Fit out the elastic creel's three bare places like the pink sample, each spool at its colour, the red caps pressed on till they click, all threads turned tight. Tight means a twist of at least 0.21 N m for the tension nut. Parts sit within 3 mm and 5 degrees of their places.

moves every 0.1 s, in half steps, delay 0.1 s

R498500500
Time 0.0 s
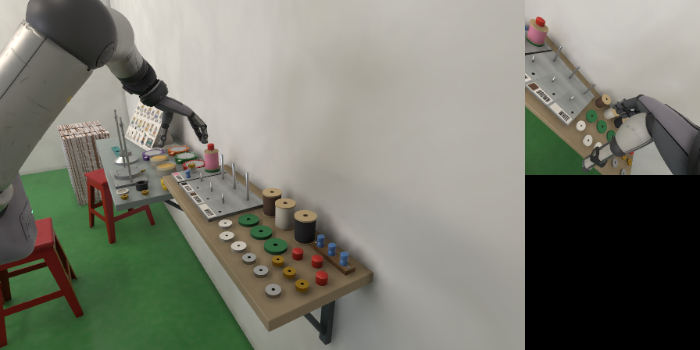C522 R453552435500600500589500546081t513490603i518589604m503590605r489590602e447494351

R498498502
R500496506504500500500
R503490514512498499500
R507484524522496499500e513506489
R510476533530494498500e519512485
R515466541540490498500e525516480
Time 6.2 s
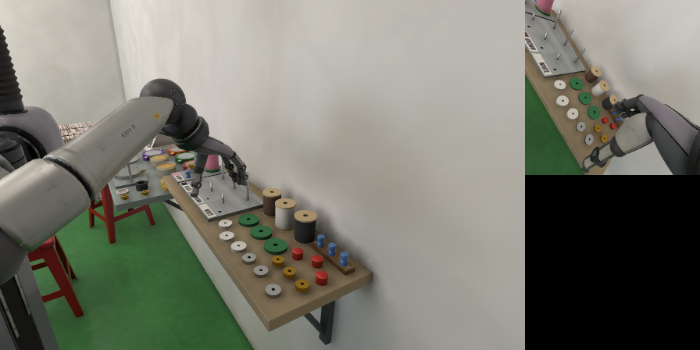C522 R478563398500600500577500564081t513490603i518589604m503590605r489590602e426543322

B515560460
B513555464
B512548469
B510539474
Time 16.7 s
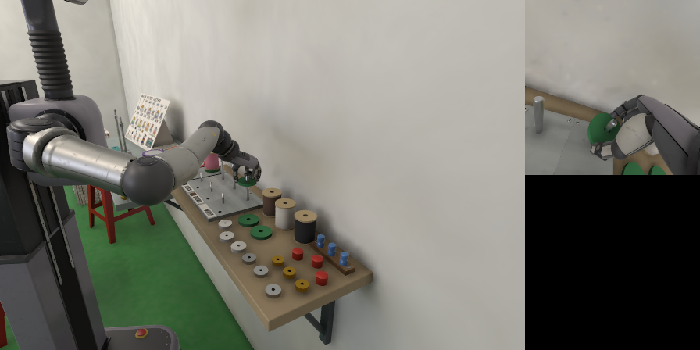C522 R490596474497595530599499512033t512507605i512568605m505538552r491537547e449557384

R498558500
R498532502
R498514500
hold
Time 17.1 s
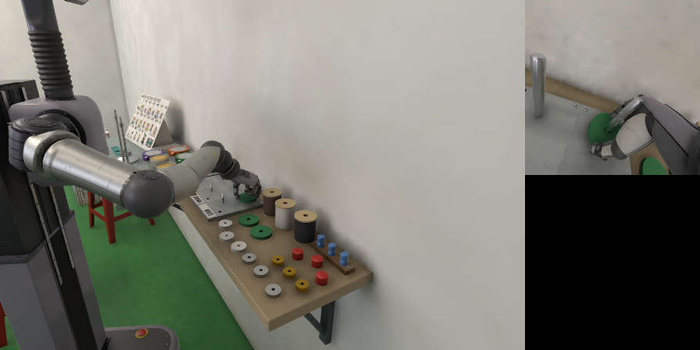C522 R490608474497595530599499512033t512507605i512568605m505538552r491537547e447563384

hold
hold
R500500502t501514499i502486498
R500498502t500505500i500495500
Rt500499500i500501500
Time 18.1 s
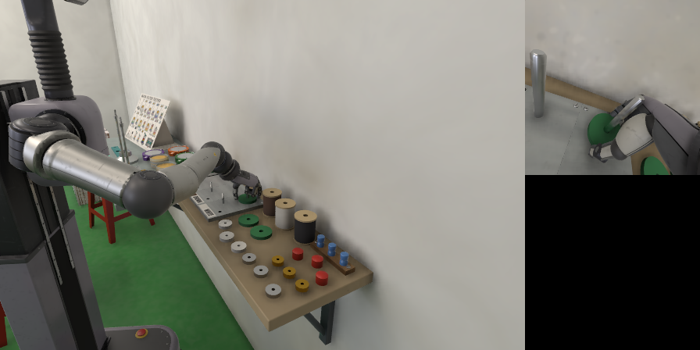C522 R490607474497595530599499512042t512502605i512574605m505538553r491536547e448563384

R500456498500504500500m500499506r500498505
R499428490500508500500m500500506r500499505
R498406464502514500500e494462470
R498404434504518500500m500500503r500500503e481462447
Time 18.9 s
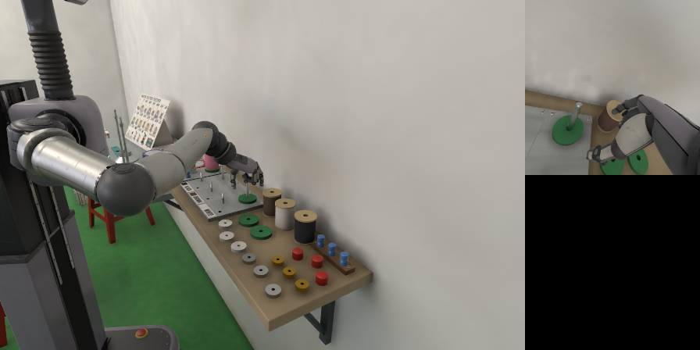C522 R491592454503594533600499494046t513500605i512579605m505537562r491534555e441556369

R500590432502516502500
R498584464500512500500
R499558488500506500500
R500532498
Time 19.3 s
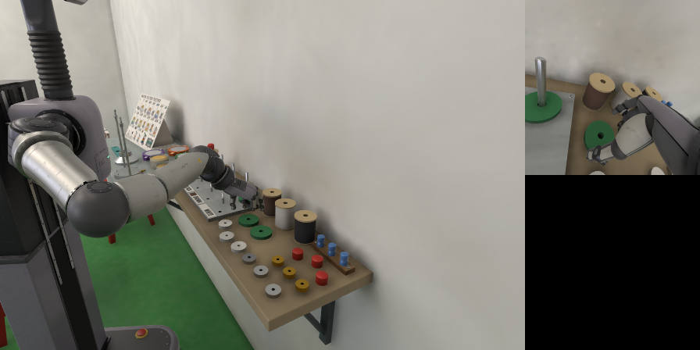C522 R491604445505594534599500487046t513500605i512579605m505537562r491534555e436559364

hold
hold
R498500502
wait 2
R498502502t500499500
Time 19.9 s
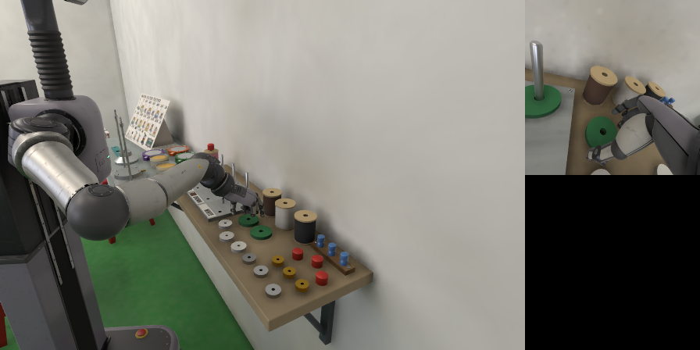C522 R491607445505594534599500486046t513500605i512579605m505537562r491534555e435561364

R498504502
R498510502
R500514502
R500518502
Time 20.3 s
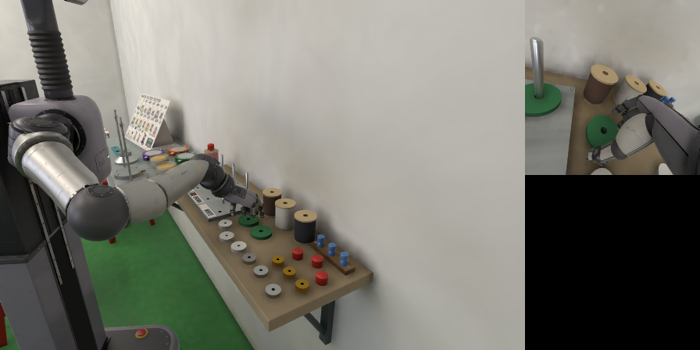C522 R491608445505594534599500486047t512499605i512579605m505537562r491534555e435561364

R500516502
hold
hold
hold
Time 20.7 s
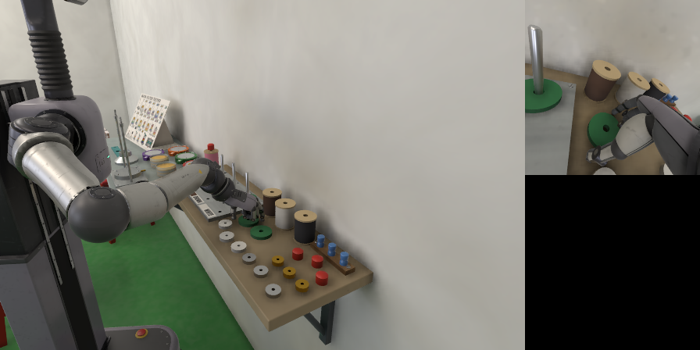C522 R491610445505594534599500486047t512499605i512579605m505537562r491534555e435562364

R498500502
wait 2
R498502502t500505500i500495500
R498504502
Ri500495500
Rt500504500i500495500
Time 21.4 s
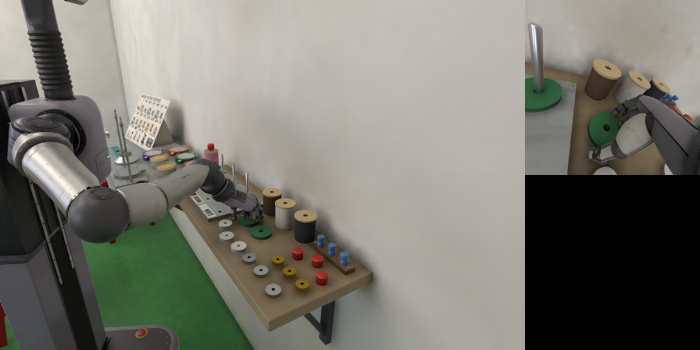C522 R491611445505594534599500486042t512502605i512576605m505537562r491534555e435562364

Rt500504500i500495500
Ri500495500
R500494502t500504500i500495500
R500484502t500502500i500497500
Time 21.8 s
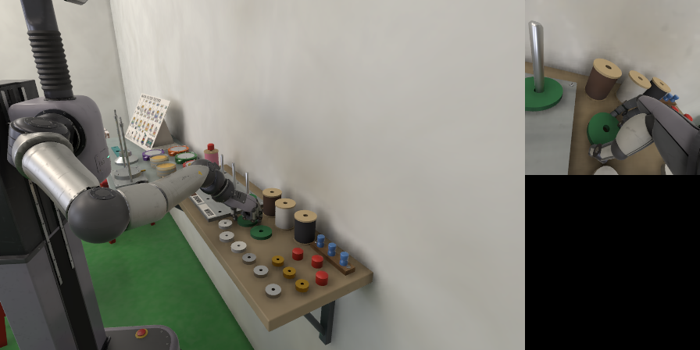C522 R491611445505594534599500486037t513504604i512571605m505537562r491534555e435562364

R500468502t500508500i501491499m500500498r500500499
R498458502t501515499i502485498m500500497r500500497
R498464502t501518499i502483498e500494498
R498478502t501520498i502482497m500500497e500498500
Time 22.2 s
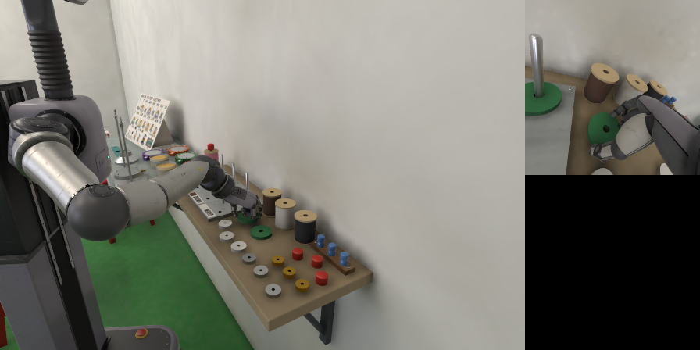C522 R491606445505594534599500486034t513506604i513568605m505537560r491534554e435560364

Rm500500497r500500498
Rr500500498
Rm500500497r500500498
hold
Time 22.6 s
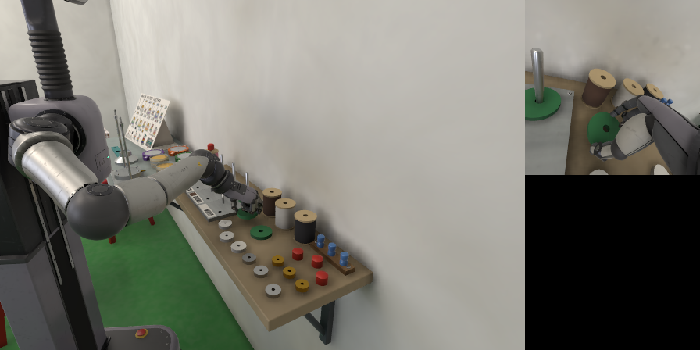C522 R491605445505594534599500486034t513506604i513568605m505537557r491534551e435560364

R498482504500498500500m500500497r500501498
R498456506500496500500
R493422520500492500500
R487396543500486500500m500501498r500501498
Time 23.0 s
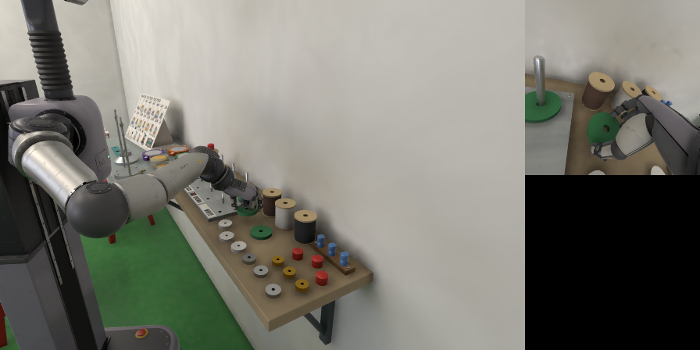C522 R491601445504594534599500487034t513506604i513568605m505537554r491535549e435559364

R475388574500480500500e538460538
R466396602500474500500e550468557
R458416625500472500500e559472580
R455438639500470500500e560480590
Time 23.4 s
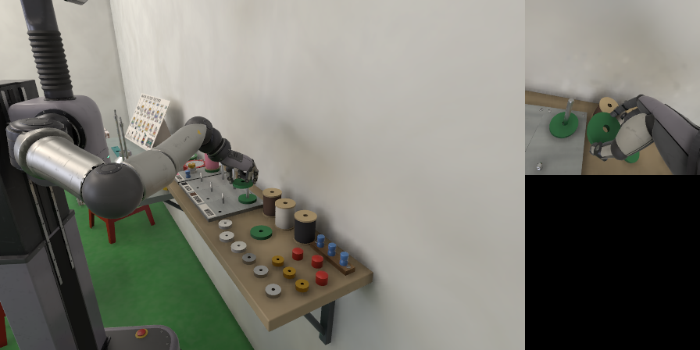C522 R486583460500594534600500500034t513506604i513568605m505538552r491536547e443552371

R451458647500468500500e556484603
R449472651500468500500e551488611
R447482654500468500500e543490618
R447488654500468500500e536492624
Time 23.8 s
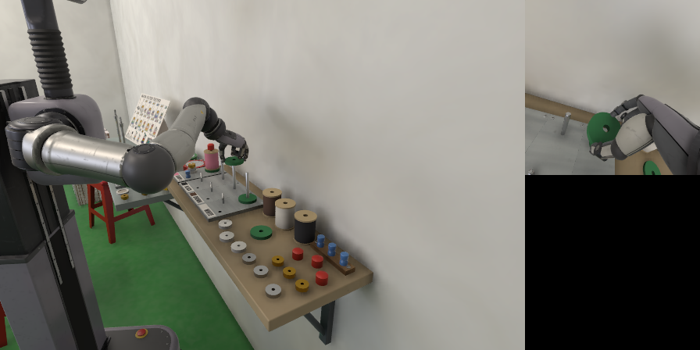C522 R478577483494594534598500518034t513506604i513568605m505538552r491536547e451550389

R447490654500470498500e526492631
R447494654500474498500e516492633
R452504637500478500500t502519498e507494618
R461526609502484500500e500508592
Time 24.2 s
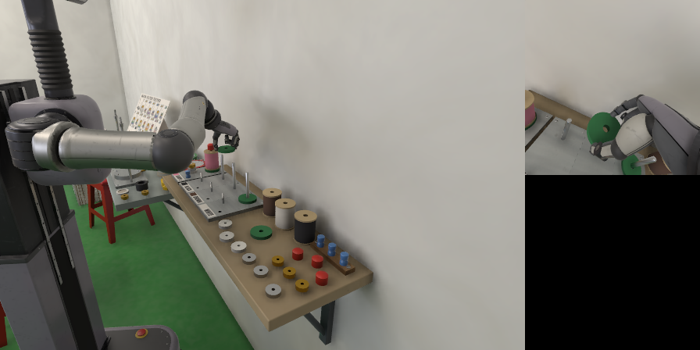C522 R469576507489594532594500533034t513506604i513568605m505538552r491536547e455548410

R474536572502488500500
R486532537
R493524514
R496514504
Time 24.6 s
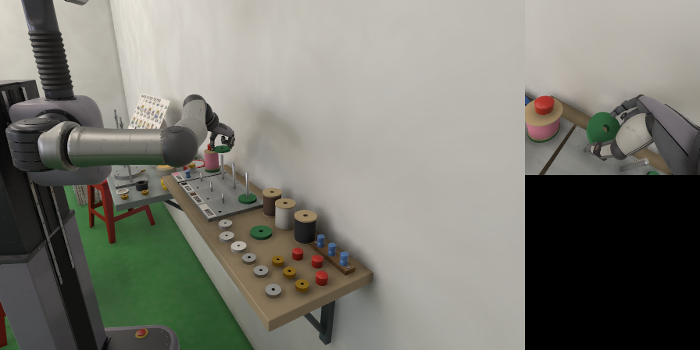C522 R466582516487594532593500538034t514506604i513568605m505538552r491536547e454550418

R498508500
hold
hold
hold
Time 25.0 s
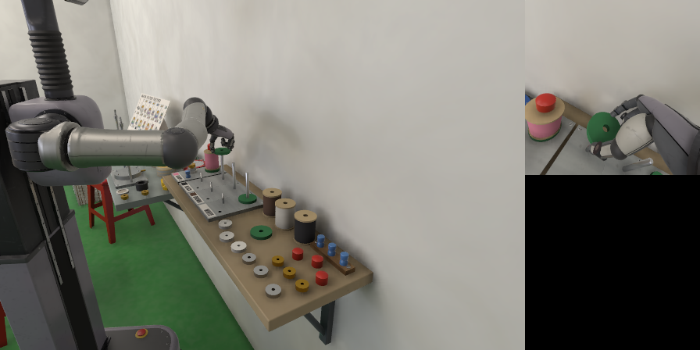C522 R466583517487594532593500538034t514506604i513568605m505538552r491536547e454551418

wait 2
R496502500496500498500
R496504498494500498500
R496508498
R496514500
R496532500
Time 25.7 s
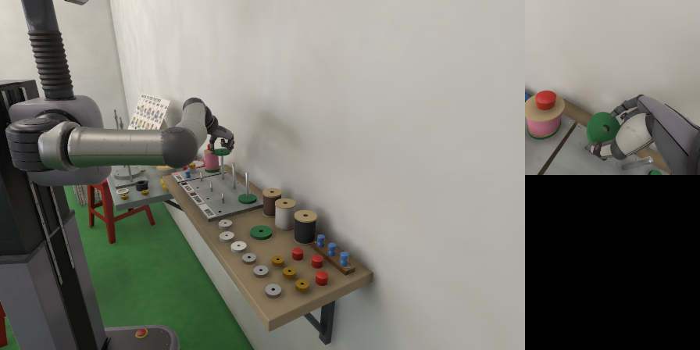C522 R466584516488595530593500538034t514506604i513568605m505538552r491536547e454551418

R498552500e498528498
R498584500e496544496
R500606500e492558498
R498606500e490558503
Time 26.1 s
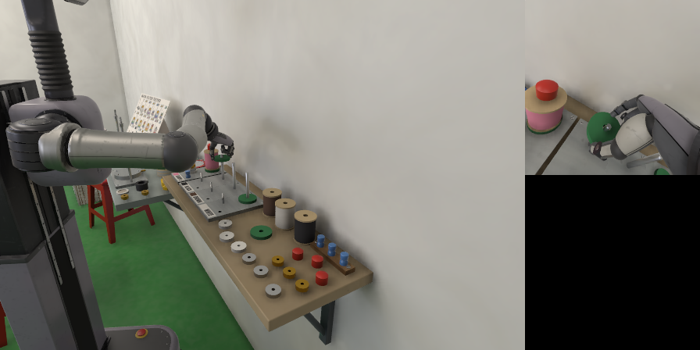C522 R465593516488595530593500538034t514506604i513568605m505538552r491536547e453556418

R498590500
R496560500
R498532500
R498514500
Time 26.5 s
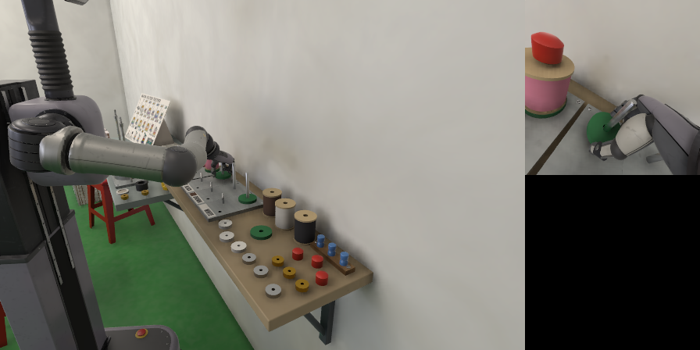C522 R465607516488595529593500538034t514506604i513568605m505538552r491536547e452563418

hold
hold
Rt500514499i500486499
R500498500t500505500i500495500
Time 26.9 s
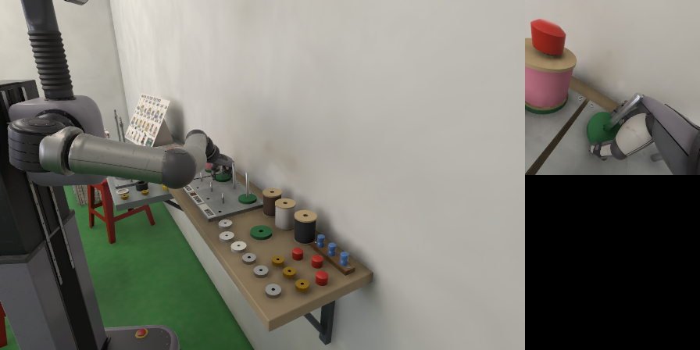C522 R465608516488595530593500538034t514506604i513568605m505538552r491536547e452563418

Rt500499500i500501500
R500498500t500498500i501502500
Rt500497500i501503500
R498492502t500496500i500504500
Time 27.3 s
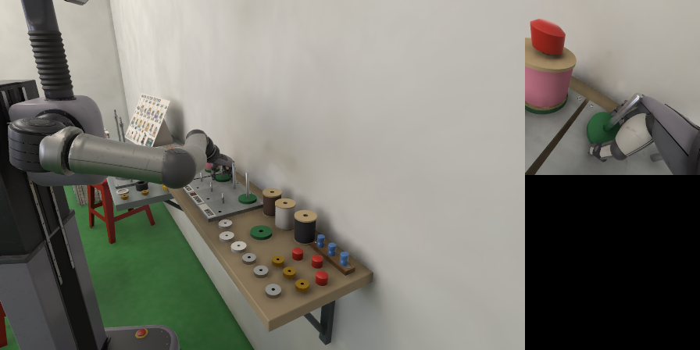C522 R466608516488595530593500538038t514504604i513571605m505538552r491536547e452563418

R498474500500502500500t500491500i500511500m500499504r500499504
R500450498t499494500i499509500m500500505
R505414486500506500500t499497500m500501506r500499504
R512386465500508500500m500500505r500499504e510448473
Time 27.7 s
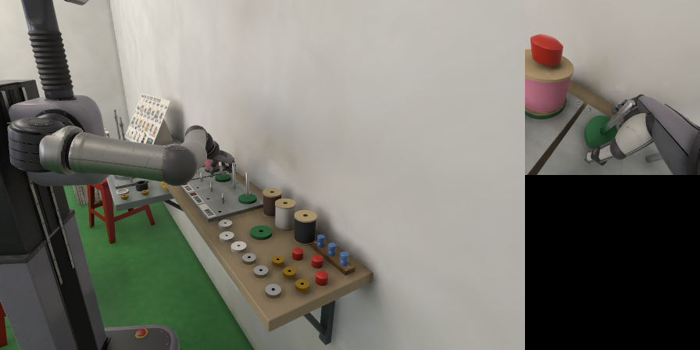C522 R466602516488595530593500537050t513497605i513581605m505537557r491535551e453559418

R524376432500512500500m500500504r500499504e510442439
R536386400500514500500m500499504e505454414
R548416371500518500500
R553448352502520500500r500500501
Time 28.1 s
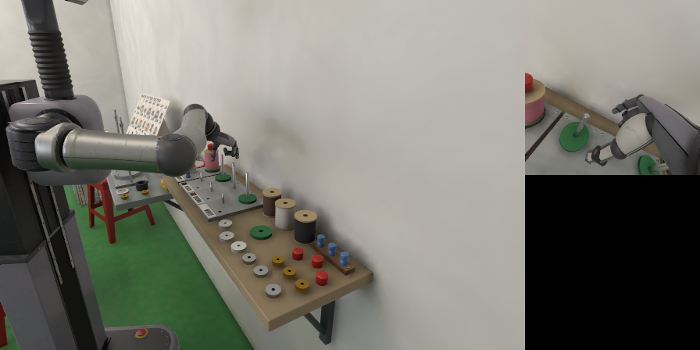C522 R471583502490595531596500529049t513497605i512581605m505537562r491534555e454551406

R558480342502520500500e471494358
R558500338502520500500e459504362
R558514338500520500500e448514367
R558524338500522500500e438514376
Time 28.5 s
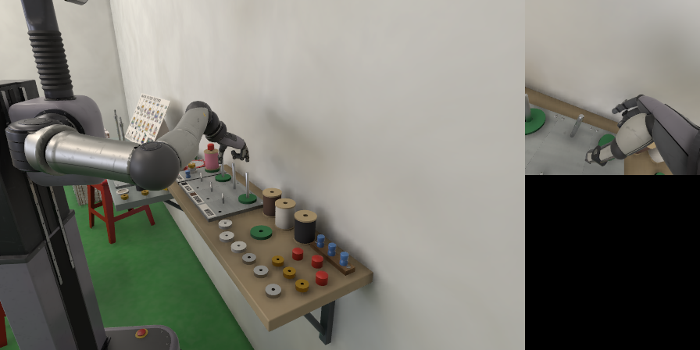C522 R480581480494594533598500520049t513497605i512581605m505537562r491534555e451550388

R558528338500522500500e431514386
R560532338500520500500
R558534338500518500500
R558538344500516500500
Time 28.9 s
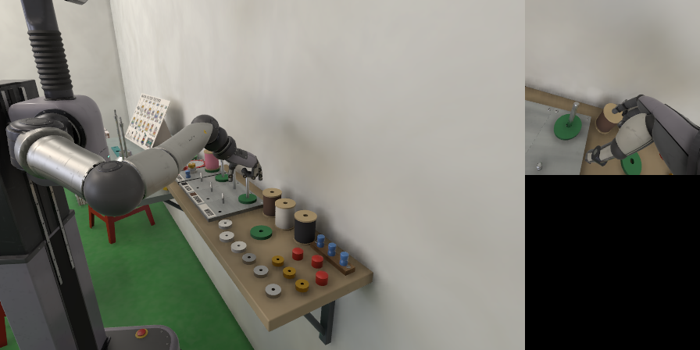C522 R492586450498594534600500507049t513497605i512581605m505537562r491534555e438552365

R550560365500514500500
R539584393500512500500e449526459
R524598432
R512592467
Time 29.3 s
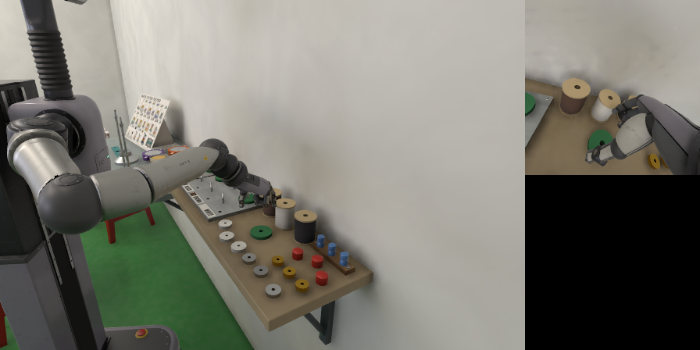C522 R499596432500594534600500501049t513497605i512581605m505537562r491534555e430553357

R503564490
R500536500
hold
hold
